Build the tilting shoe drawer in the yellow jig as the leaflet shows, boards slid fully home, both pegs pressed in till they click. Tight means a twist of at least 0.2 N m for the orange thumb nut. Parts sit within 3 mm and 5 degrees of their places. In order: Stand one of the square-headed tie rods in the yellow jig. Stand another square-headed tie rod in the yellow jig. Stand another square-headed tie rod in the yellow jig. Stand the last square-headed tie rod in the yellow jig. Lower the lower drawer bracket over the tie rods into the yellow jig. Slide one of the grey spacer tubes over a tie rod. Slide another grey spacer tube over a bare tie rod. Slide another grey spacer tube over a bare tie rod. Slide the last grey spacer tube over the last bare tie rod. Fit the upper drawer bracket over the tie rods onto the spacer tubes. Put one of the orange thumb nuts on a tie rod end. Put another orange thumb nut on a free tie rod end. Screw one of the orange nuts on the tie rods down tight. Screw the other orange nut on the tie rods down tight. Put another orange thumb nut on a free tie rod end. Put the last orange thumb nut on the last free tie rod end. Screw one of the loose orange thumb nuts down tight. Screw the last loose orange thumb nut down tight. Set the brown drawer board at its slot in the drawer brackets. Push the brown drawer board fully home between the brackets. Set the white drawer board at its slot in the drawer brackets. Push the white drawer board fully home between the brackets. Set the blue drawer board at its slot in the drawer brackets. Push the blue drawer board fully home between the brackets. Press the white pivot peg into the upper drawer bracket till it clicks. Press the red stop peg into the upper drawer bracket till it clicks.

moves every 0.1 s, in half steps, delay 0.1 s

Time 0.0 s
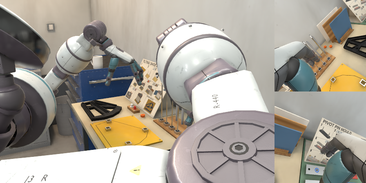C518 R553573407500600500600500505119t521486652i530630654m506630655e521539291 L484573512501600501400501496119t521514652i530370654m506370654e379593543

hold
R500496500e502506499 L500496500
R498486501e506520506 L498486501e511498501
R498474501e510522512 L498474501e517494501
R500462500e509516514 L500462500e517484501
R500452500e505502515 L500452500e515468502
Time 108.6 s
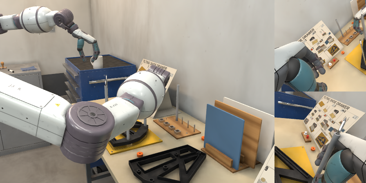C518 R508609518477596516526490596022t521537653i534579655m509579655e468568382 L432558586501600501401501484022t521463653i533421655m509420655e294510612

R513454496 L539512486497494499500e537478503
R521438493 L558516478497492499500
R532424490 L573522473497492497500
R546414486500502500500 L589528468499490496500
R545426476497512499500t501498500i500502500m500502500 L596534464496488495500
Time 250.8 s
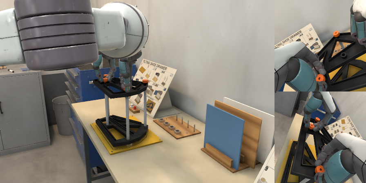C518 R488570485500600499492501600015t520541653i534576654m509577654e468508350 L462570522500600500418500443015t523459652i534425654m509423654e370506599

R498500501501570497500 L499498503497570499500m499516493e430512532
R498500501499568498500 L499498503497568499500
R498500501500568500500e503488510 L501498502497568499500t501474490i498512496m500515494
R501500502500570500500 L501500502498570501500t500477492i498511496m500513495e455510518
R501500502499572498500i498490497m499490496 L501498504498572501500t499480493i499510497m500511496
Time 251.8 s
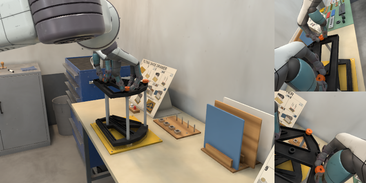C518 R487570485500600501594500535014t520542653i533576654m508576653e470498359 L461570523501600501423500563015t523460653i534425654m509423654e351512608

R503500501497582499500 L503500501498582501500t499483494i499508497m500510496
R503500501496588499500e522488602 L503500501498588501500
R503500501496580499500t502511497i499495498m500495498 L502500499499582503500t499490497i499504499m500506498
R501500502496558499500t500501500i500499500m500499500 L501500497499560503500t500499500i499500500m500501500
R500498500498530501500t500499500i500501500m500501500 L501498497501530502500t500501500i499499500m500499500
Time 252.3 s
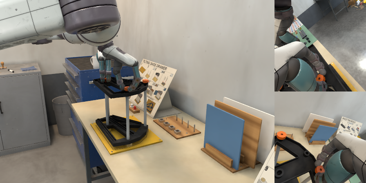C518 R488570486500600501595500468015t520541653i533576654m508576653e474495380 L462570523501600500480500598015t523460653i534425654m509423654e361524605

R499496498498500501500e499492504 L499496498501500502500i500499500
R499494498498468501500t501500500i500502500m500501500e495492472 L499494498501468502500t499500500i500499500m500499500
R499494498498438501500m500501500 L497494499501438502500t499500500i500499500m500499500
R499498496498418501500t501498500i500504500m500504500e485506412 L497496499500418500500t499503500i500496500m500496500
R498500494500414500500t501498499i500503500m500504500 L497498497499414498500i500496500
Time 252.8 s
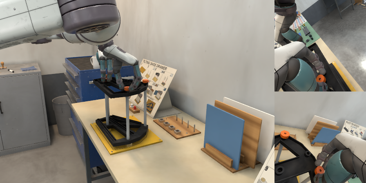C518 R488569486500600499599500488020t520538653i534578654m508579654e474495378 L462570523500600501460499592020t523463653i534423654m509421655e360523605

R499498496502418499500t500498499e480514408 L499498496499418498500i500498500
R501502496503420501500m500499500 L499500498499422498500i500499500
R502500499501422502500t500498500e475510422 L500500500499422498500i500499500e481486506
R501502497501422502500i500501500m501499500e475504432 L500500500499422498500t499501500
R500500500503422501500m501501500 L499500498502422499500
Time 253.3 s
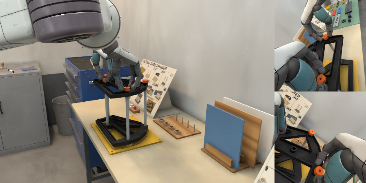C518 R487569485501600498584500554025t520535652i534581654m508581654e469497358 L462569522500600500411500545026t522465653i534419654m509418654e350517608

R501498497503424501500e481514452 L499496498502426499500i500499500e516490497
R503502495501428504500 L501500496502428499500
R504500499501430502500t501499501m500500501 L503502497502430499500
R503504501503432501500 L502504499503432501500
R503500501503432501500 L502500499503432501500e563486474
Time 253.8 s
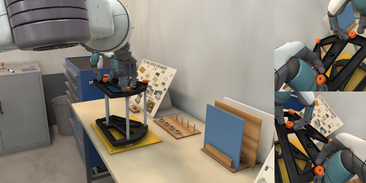C518 R487569485501600498541501591027t521534653i534582654m509582654e466500348 L461569522500600499401500490028t521466653i534418654m509418654e356515606

R502500499501432504500e511548507 L502500499503432501500
R502500499501430504500e518568517 L501500497504432501500
R502500499501426502500 L501498497503426501500
R502508499499418503500 L499506498503418501500e586500452
R503496503501416502500t500502500i500499500m500498500 L504496501503416501500t500499500m500501500
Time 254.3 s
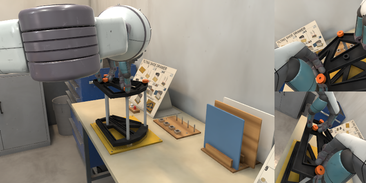C518 R488570485501600499476501597028t521534654i534582654m509582655e469512351 L462570522501600498428499430028t521466653i534418654m509418654e372514599

R501500504501432502500t500506500i500496500m500494500 L502502499503432503500t500495500i500504500m500505500e569480451
R498508501499454503500 L499508498503454503500e544472467
R498502501498474501500t500505500i500496501 L497502499503476501500t500496500i500504500m500505500e524470478
Rt500505499i500499500m500497499 L497500499t500500499i500499500m500501500
Rt501517494i499493497m499492496 Lt501489497i499504499m500505498
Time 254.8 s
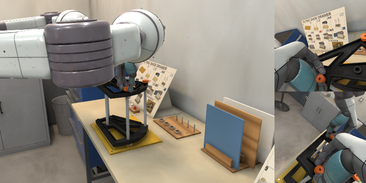C518 R488570485500600500437500577019t522539654i534578655m509577655e473518361 L462570522501600499464500407020t521462653i534422654m509422655e386509590

Rt502525491i498489496m499488495 Lt502477493i498510497m499511495
Rt502520493i498491497m499490496 Lt504468488i498515495m499516493
R498500501500506500500t501515495i499492498m500491497 L499500498500506500500t503472490i498512496m499515493e497488499
R498500501500516500500 L497500499500516500500t502479493i499509497m499513495e485472507
R497498499500536500500t501516495 L498498501500536500500t501480493e467460516
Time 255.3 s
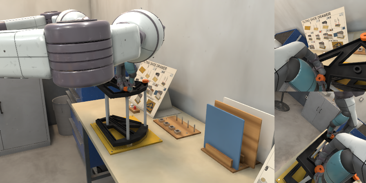C518 R488570485500600499439501579015t521541653i534577654m508575654e473518361 L462570522501600500462500407015t522459652i533424654m509423654e386508590

R497500499500562500500m500492497 L499500503500560500500
R497500499500580500500t503517495e475472439 L498500501500580500500t501478492i498510497
R498500501502582499500 L496500501499584498500t502475491i498511497m500514494
R498498501502578499500t503519494i498492497m499490496 L497500503497580499500t502472490i498512496m500516493
R498500501502574499500t503518494m499491496e482462468 L499500504497574499500t502473490
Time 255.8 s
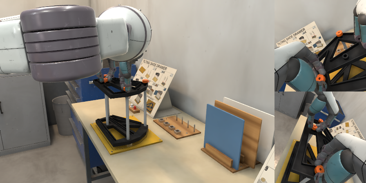C518 R488570485500600499490501600015t520541653i534576654m509575654e469513351 L462570521500600501418501442015t522459652i533424654m509423654e373505598

R498500501501574497500t503517495i498493498 L501500504497572499500t501474490m499515493
R498498501501572497500e494480494 L501500502497572499500t501476491i498510497m499514494e430516532
R499498503499572498500t504519495i498492498 L499500503497574499500
R501500502500574500500 L501500502497574499500t501477492i499509497m499513494
R501502502499574498500t504517494 L501502502498574501500t501478492
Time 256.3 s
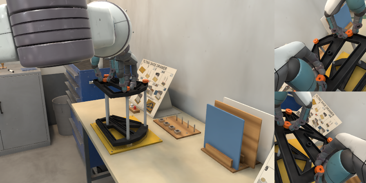C518 R487570485500600499551501586014t520541653i533576654m508575654e467506347 L461570522501600501400500502015t522459653i533424654m509423655e356509606

R501498502499574498500t503515495i499493498m500493497 L501500502498574501500t500479493e472510511
R501500502499576498500t503511497i499495498m500495498 L501500504496574501500
R501498502499576498500e522480562 L501500504496574501500i498508497
R499500503499576498500t503512496m500494497 L503500501498576501500
R499498504497576499500t503515495i499493498m500493497e524480583 L503500501498576501500e529558493
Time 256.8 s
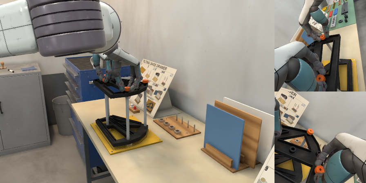C518 R487570485499600500590501544015t521540653i533577654m508575654e470504357 L461570523500600501417500555015t522459653i534425654m509423654e350512608

R501498504497580499500t503517495m500492497 L503500501498580501500t501477492i499509497
R501498504497586499500t503520494i498490497m500490496e522482602 L501500502498586501500
R501498502497586499500t502515496i499493498m500493497 L503500501498586501500t500483495i499507498m500509496
R501498502497566499500t501504499i500498499m500498499e509472581 L502500499499566503500t500495499i499502500m500503499
R503498501496540499500t500499500i500501500m500501500e501464556 L502500499499540503500t500501500i499500500m499500500
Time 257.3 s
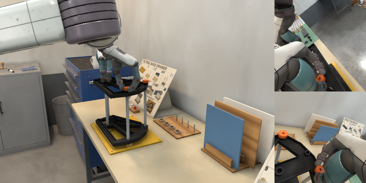C518 R487570486500600501595500470015t521541653i534576654m509575654e475500378 L462570523502600500477500597015t522460653i533424654m509423654e360524605

R500494500497508499500 L499496498501508502500i500499500m500499500
R499494498497480499500t501500500i500502500m500501500e495486485 L497496499501480502500t500500499
R499496498500446500500t501500500i500502500m500501500 L497496497501446502500t500500499i500499500m500499500
R499496498500422500500t501497500i500504500m500504500 L497496499500422500500t500502500i500497500m500497500
R499496496500414500500t501497499i500503500 L499494498501414497500t500503500m500497499
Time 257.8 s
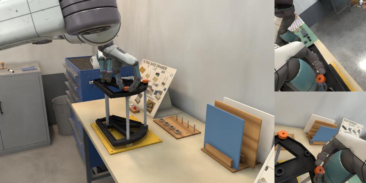C518 R488570486500600499599500483020t521538653i534579654m509578654e475496380 L462570523500600500464499593020t522462652i533422654m509421655e361524605

R499498496500416500500i500501500 L499496498499416498500t500502500e449466518
R501500496503420501500t500499500m500502500 L499498498499420498500t500502500m500499500
R501500497503422501500 L499500498499422498500i500499500
R501502497503422501500t500499501i500501501 L499502498499424498500e490494503
R502500499503422501500e478518436 L499500498502424499500i500499500
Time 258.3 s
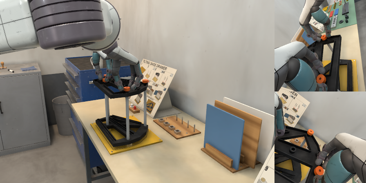C518 R487569485501600498586500551026t521535653i534581654m509582654e470501358 L461569522500600500413500549026t522465653i533420654m509418654e351517608

R501500497503424501500 L500500500502424499500
R504498499503426501500 L502496499502424499500i500499500
R502500499501426502500e491512478 L501500497502426499500
R502500499501428502500 L501500497502426499500
R503498501503428503500 L504500499502428499500
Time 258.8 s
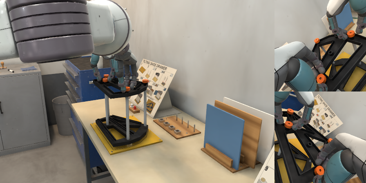C518 R487569485501600498537501593027t521534653i534582655m509582654e467505348 L461569522500600499401500487026t522465653i533418654m509418654e356515607

R502508499501428504500e513560507 L502506499502428499500
R504502501501426502500e517572520 L504500499504426501500e579492465
R502502499499422503500 L501500497503422501500
R504492501501418502500 L504490499504416501500
R498504501499416503500t500503500i500497500m500498500 L499504498503416501500m500501500e586500446
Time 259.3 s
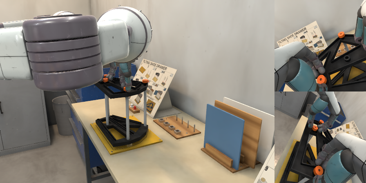C518 R488569485501600499481501598027t521534653i534582655m509582654e469516351 L462569522501600499424500435027t522465653i533418654m509418654e372513599

R499506503501434502500t500506500i500494500m500495500 L501504497503434501500t500497500i500503500m500505500e569484451
R501504502499458503500i500494500 L502504499503458501500e542466466
R500502500499490503500t500501500i500498500m500499500 L500500500503490501500i500503500m500505500e512450484
R496502499498518501500t501508497i499495498m500497498 L496500499503518501500t499498501i500503501m501500500e486450502
R496500499500550500500t502519494i498490497m500493497 L496498501500550500500t499498501i500503501e455466524
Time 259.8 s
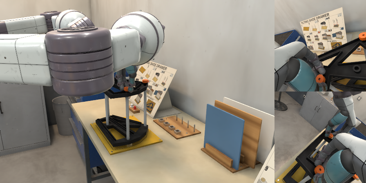C518 R488571485500600500441500581019t521538654i534577655m509578654e473521361 L462570522501600500459500409020t522463653i533421654m509422655e385508590

R497500499500572500500t503526491i498487495m500489495 L496500501500574500500t500497499i500501499m500503498
R500498500500584500500t504530488i498485494m499487494e475468441 L497500503498584501500t501490496i499504498m499508497
R498498501502582499500t505528489 L497498503498582501500t502483494i499507497m499511496
R496498501501578497500m499487495 L499498503497578499500t501478492i499510496m499512495
R498496501501576497500t506527490e486466477 L500498500497576499500t501475491i499512496m499513495
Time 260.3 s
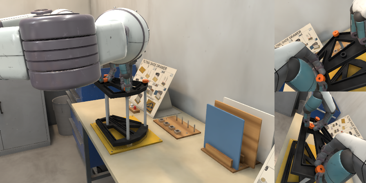C518 R488571485500600499499501600013t519543652i535575654m508576653e469515350 L462570522499600501414500449016t524460652i533424654m509424654e370505599

R498498501501574497500t506526490i497486495 L498496501497574499500t500472489i498512496m499514494
R500498500502574499500t506525491i497487496m500489496e498490501 L499496503497574499500e434516529
R500498500500574500500t506522492i497488496m500490496 L499498503497576499500t500472489i498512496m500515494
R501498502499576498500t506520494i497489497m500491497 L501496504497576499500i498513496
R499500503499576498500t505518495i497489497m500492497 L501498502496576499500e466510513
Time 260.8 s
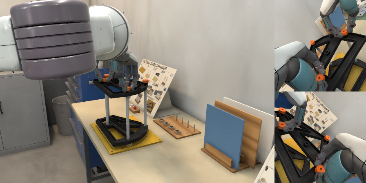C518 R488571485499600500559501581013t520542652i535576654m508576654e467511347 L461570522500600502401500511013t524458652i534425653m508425654e354510607

R499498503499574498500t504516495i498490497m500493497e520484550 L501498502496574499500t499473490i498512496
R499498503499574498500t504514496i498492497m500495498 L501498502498574501500t498474490i498511496m500514494
R501498502497574499500t504511497i498493498m500496499 L503496501498576501500t498476491i498510496m500513494
R501500502497576499500t503509498i498494498m500497499e526482582 L502498499498576501500t497478492i498509497m500512495e527558494
R501498502497578499500 L503498501498578501500t497479492i498508497e537572491
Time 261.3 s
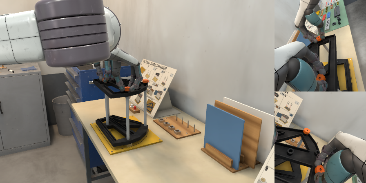C518 R487570485499600501596500529015t521541653i534576655m509576654e472508359 L462570523501600501427500569013t525459652i534425654m509425654e351513608

R501498502496584499500t503508498 L501500502499584503500t497480493m499511495
R501498502496588499500t502507498i499495499m500498499e522496604 L501498502499588503500t497484495i499506498m500509496
R501498502496572499500t501503499i500498499m500499499e514484586 L502498499499570503500t499494498i500503499m500504498
R500498500497548499500t501500500i500501500m500501500e504466560 L502498499501546502500t501500500i501500500m501500500
R497498499497524499500t501500500 L497498499503524501500t500500499i500499500m500499500
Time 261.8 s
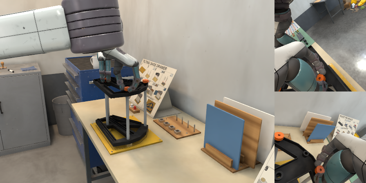C518 R488570486500600500593500464016t520539653i534576655m509576654e477506380 L462571523501600500483501599015t524460652i534425654m509424654e363525604

R497498499t501500500i500502500m500501500 Lt499500500m500499500
Rt500499500m500501500 Lt499500500i499499500m500499500
Rt500498500i500503500m500503500 Lt500502500i500497500m500497500
Rt500495500i500505500m500505500 Lt500503500i500496500m500496500
Rt501496500i500504500 L500500500
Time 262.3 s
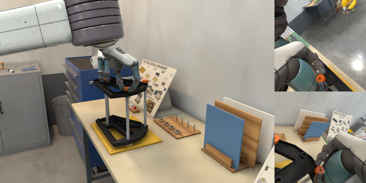C518 R488570486501600500591499458021t521538653i534578655m509578654e477502384 L462570523500600501490499600019t524462653i534422654m509422654e366526603

R500498500501498502500m500502500e497488499 L500500500500498500500i500499500
R500496500501488502500e495478489 L500498500500488500500t498501500
R500494500500474500500 L500494500500474500500i500499500
R498496501500448500500e490488449 L499494498500448500500t498501501i500499501e454482521
R497496499500424500500 L499496498499424498500m500499500
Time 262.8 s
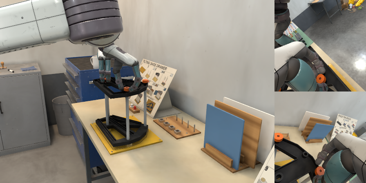C518 R488570486500600499595500469028t521534653i534582655m509582654e476499382 L462570523500600501479499598025t523465653i534419654m509419654e364525604

R499496496500414500500e480504403 L497498499499412498500
R498500494503416501500 L497498497499416498500
R501500497503420501500e477518413 L499498498499420498500t499500500
R501502497503422501500 L500500500499422498500
R504500499503422501500e475514428 L500500500499422498500
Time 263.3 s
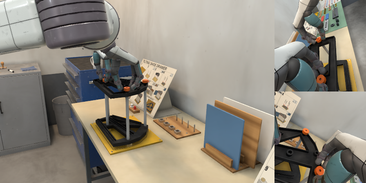C518 R487569486500600498592500538028t521534653i534582655m509582654e472501362 L462569522500600500420500561027t522466654i534418655m509418654e352518608

R501502497503422501500 L499502498500424500500e506496498
R501498497503424501500 L501500497502424499500
R503500497503426501500 L501500497502426499500
R504502499503428501500 L502500499502426499500
R504502499503428501500 L502500499502426499500
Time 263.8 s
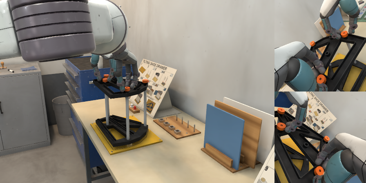C518 R487569485501600498550501587028t521534653i534582655m509582654e467504349 L461569522500600499400500500027t521466654i534418655m509418654e354516607

R503500501501428502500 L502500499504426499500e566484471
R502500499501428504500e509542510 L502500499504428501500
R503500501501426504500e515560521 L501500497503428501500
R504504499501422502500 L501502497503424501500
R503502501501418502500 L502502499503418501500
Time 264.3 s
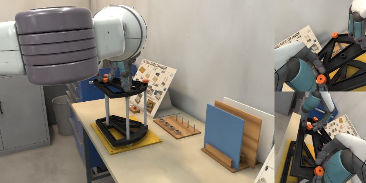C518 R488569485501600499489501599028t521534653i534582655m509582654e468513349 L462569522501600499419500441027t521466654i534418655m509418654e368513601

R501504502499416503500t500502500i500499500 L502504499503416501500t500498500i500502500m500501500e586504448
R501504502499432503500t500506500i500495500m500496500 L502504499503430501500t500494500i500506500m500505500e568486456
R501506502499454503500 L502504499503454503500e544466467
R498502501499486503500t500505500i500495500m500496500 L500500500503486503500m500505500e515450483
R496500499498516501500t499500500i500499500m500496500 L497500499503516501500t501495498i499502499m500501499e489446499
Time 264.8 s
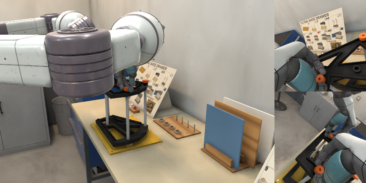C518 R489570485500600500439500579020t522539653i534579655m509579654e473521360 L463570522501600499462499407019t521462654i534423655m509422655e385511591

R496500499498548501500t501510497i499495499m500497499 L496500501502548499500t502484495i498507497m500505497
R497500499499572498500t503523492i498490496m500492496e478474442 L496498501500572500500t503476492i498511496m500509496
R497502499500584500500t504530489i497486495m500489495 L496500501498584501500t502474491i498513496m499512495
R498498501502582499500m499489495 L497498503497582499500t502470488i498515495m499514494
R498498501502578499500t505529489i497484495m499487495e480464464 L499498503497578499500t502472489i498514495m499513494
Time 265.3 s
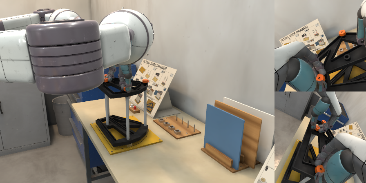C518 R488571485500600498484502599014t520542652i534576654m509577653e470517352 L462570521500600500422500437014t523458653i534425654m508423654e375505597

R499498503501576497500i498485495 L501498502499576498500t501474490m500513495
R498498501501576497500t506527490m500488495e492480488 L501498502497576499500t500476491m500512495
R498502501501574497500t505524491i498487495m500490495 L499500503497576499500t500477492i497512496m500511496
R499500503501574497500t505520493i498490496m500492496 L501498502497574499500t499480493i498510497m500510496
R501498502499576498500t505517494i498491497m500493497 L503498503497574499500t499481494m501509497e457508516
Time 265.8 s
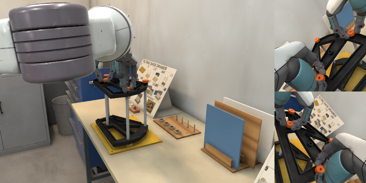C518 R487571485500600499547501588013t520542652i534576654m508576653e467512347 L461570522500600501400500497013t523458653i534425654m508423654e357509606

R501498502499576498500t505516495 L501498504498574501500t499482494i498509497m501508497
R501498502499576498500t505517494 L501498502498576501500t499484494
R501498504499576498500t504519494e524486562 L501498502496576499500t498485495i498507498m500506497
R501498504499576498500 L503498501496576499500t498486496m500506498
R501498504499574498500t504520493i498489497m500492497 L503498501498574501500t498485495i499507498e523548495
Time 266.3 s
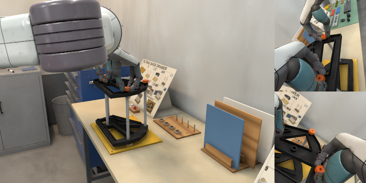C518 R487570485499600500591501542014t521542653i534576654m509576653e471510356 L461570522501600501418500557014t522459653i534425654m509423654e350512608

R501500502497578499500e525486586 L502500499498578501500t499484495m500508497e542584487
R503500501497586499500 L503500501499586503500e555590481
R503498503497592499500t503515495i498492497m500494497e522490604 L503500501499592503500t499488496i499505498m500506497
R501498504497574499500t501506498i499497499m500498499e514482586 L503500501499574503500t500495499i499502499m500502499
R501498502496548499500t501500500i500501500m499500500 L501498497500548500500t500501500i500499500m500499500
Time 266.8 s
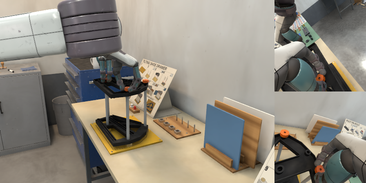C518 R488570486500600501596500473014t520542653i534576654m509576653e476507376 L462570523501600500475500597015t522459653i534425654m509423654e360528605

R499496498496514499500t501500500m500501500 L499498498501514502500
R499494498498486501500t501500500i500502500 L499494496501486502500t499501500i500499500m500499500
R499494498500452500500t501500500m500501500e491492450 L497494499501452502500i500499500m500499500
R499496498500426500500t500498500i500503500m500503500 L497496499502426499500t500502500i500497500m500497500
R499496496500414500500t501497500i500504500m500504500e480502408 L497496499502412499500t500503499i500495500m500496500
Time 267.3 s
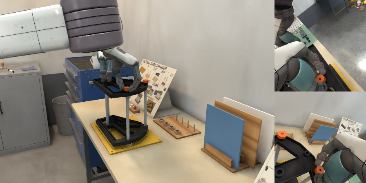C518 R488570486500600499598500480019t521539653i535578654m509578654e476505380 L462570523500600501467499594020t521462653i534423654m509421654e362528604

R499498496500414500500t500498499i500503500m500504500 L497498497499414498500t500503499
R501500496503418501500m500501500e474508410 L499498498499418498500m500499500
R501502497503420501500t500498500m500499500 L500502500499420498500t500501500
R502500499503420501500m500499500 L500500500499420498500
R501500497503420501500i499500500e476518436 L499502498499420498500
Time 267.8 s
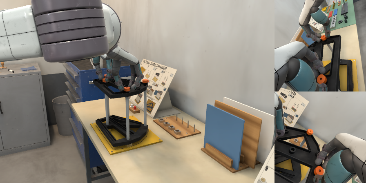C518 R487570485501600498587500550026t521536652i535582654m509581654e471506359 L462569523500600500413500549027t521465653i534419654m509418654e351522608

R501500497503420503500 L499500498502422499500e521500493
R503498497503422503500 L499500498502424499500
R504500499503424501500t500499500 L501500497502424499500
R504500499503426501500 L502500499502424499500e558490478
R502502499501426504500 L502500499502424499500
